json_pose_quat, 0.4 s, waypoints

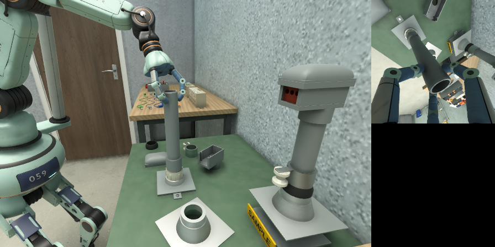R 568 150 302, 43 -21 -88, 79 -38 48, 40, tips 0 -28 145, 25 14 145, -24 14 145. Base. Camera 821 -310 418, -38 86 -35, 92 40 -2
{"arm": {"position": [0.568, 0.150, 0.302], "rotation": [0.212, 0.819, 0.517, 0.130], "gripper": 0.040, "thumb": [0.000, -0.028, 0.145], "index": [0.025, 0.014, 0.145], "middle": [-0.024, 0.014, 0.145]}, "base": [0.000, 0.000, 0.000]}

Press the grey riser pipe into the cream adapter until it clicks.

{"arm": {"position": [0.568, 0.150, 0.293], "rotation": [0.215, 0.822, 0.510, 0.134], "gripper": 0.026, "thumb": [0.000, 0.003, 0.129], "index": [-0.014, -0.006, 0.118], "middle": [0.013, -0.007, 0.119]}}
